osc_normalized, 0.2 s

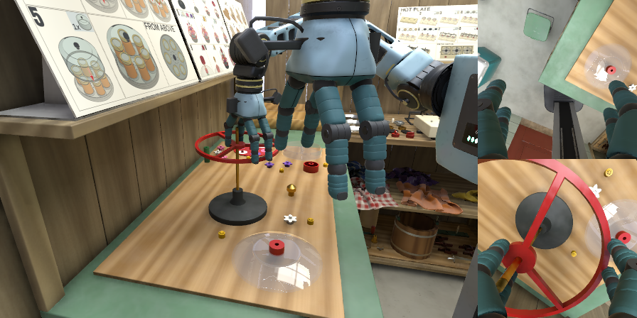R 494 -294 201, 2 -4 -100, -29 95 -5, 108, tips 19 -61 131, 19 63 131, -19 62 130, -19 -58 131. L 516 77 316, 0 0 -100, 0 -100 0, 112, tips 19 66 131, 19 -66 131, -19 -66 131, -19 66 131. Base. Camera 672 341 427, -23 -90 -36, -97 25 -1

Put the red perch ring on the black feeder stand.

[0.003, -0.004, -0.119, 0.000, 0.000, 0.000, -0.68, 0.000, 0.000, 0.000, 0.000, 0.000, 0.000, 0.006, 0.000, 0.000, 0.006, -0.001, 0.000, 0.000, 0.000, 0.000, 0.000, 0.000, 0.000, -1.00, 0.000, 0.000, 0.000, 0.000, 0.000, 0.000, 0.000, 0.000, 0.000, 0.000, 0.000, 0.000, 0.000, 0.000, 0.000]
